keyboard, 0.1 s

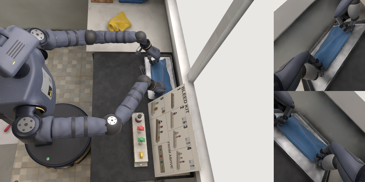R 248 1152 582, 5 100 1, 96 -5 28, 0, tips 14 41 125, 24 48 124, 2 49 126, -9 40 58, -21 40 52. L 230 1154 790, 5 100 -2, -95 5 31, 0, tips 15 -38 125, 25 -49 125, 4 -47 125, -10 -41 58, -22 -41 53. Base. Camera 1995, 10 89 44, 99 -11 0

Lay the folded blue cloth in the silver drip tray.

R> d2 r4 l1 ring -1 1 0 L> d2 r4 w1 l1 ring 0 -1 -1
